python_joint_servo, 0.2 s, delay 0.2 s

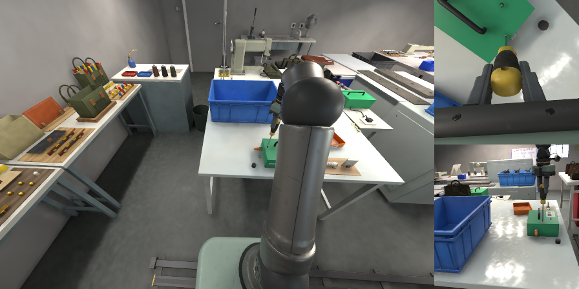R joints 0 29 -18 81 9 72 118, 588 -123 258, -1 -1 -100, -68 74 0, 31. Torso joints 452. Base. Camera 13 152 704, 69 2 -72, 2 -100 0
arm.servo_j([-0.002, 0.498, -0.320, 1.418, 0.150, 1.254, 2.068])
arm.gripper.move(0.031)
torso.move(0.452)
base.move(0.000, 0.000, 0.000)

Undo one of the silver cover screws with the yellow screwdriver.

arm.servo_j([0.082, 0.483, -0.193, 1.437, 0.088, 1.228, 1.469])
arm.gripper.move(0.022)
